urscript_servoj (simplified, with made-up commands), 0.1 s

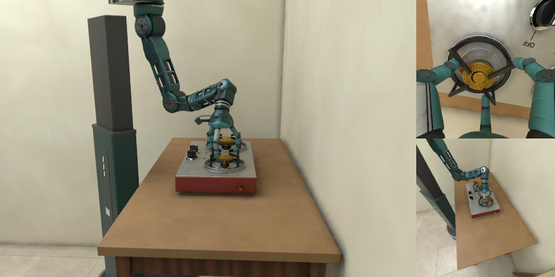R joints 68 15 97 -40 -100 -113, 167 -390 140, 0 0 -100, 83 56 0, 101, tips 0 -58 153, 54 31 152, -49 28 153. Torso joints 839. Base. Camera -673 -1461 527, 57 79 -24, 81 -59 -1
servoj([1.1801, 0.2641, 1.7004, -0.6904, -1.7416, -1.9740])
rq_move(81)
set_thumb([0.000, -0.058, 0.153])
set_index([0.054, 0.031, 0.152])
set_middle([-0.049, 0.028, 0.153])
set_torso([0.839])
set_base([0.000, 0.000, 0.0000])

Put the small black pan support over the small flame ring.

servoj([1.1801, 0.2638, 1.6955, -0.6901, -1.7376, -1.9706])
rq_move(107)
set_thumb([0.000, -0.050, 0.153])
set_index([0.031, 0.018, 0.150])
set_middle([-0.039, 0.023, 0.153])
set_base([0.000, 0.000, -0.0001])
